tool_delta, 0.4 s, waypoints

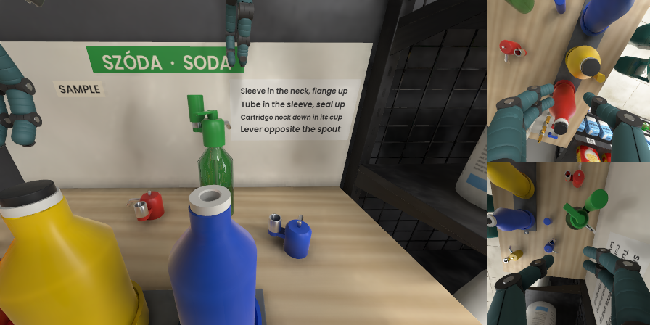R -7 -65 369, -2 100 0, -18 0 98, 44, tips 0 -31 146, 12 30 147, -12 29 146. L -229 36 145, 0 100 -1, 35 -1 -94, 44, tips 0 31 145, 12 -30 147, -12 -30 147. Base. Camera 301, 0 37 93, 100 0 0

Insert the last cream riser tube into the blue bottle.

R500500501500500500499t500500500i500500500m500499500 L413434499500499461501t500500500i500500500m500500500 B500500500
